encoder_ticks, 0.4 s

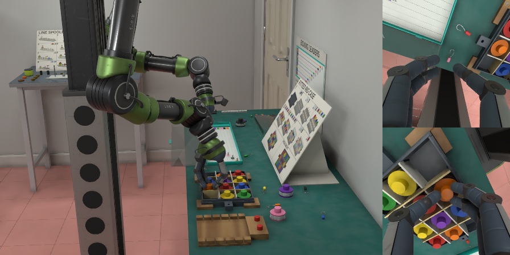R joints -49 -26 100 -39 -71 -88, 254 -108 44, -4 3 -100, -86 50 5, 13, tips 0 -17 145, 12 15 147, -12 12 146. L joints -13 -34 118 37 -68 108, 253 121 126, -1 1 -100, 26 -97 -2, 20, tips 0 19 145, 12 -18 147, -12 -18 147. Torso joints 814. Base. Camera 173 -1568 721, 2 95 -32, 100 -3 -3
1487,1752,3183,1605,1244,1045,13,0,-17,145,12,15,147,-12,12,146,1905,1665,3387,2470,1270,3280,20,0,19,145,12,-18,147,-12,-18,147,814,0,0,2048

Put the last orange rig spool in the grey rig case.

1487,1752,3185,1605,1243,1044,19,0,-20,145,12,17,147,-12,15,146,1905,1665,3387,2470,1270,3280,20,0,19,145,12,-18,147,-12,-17,146,814,0,0,2048
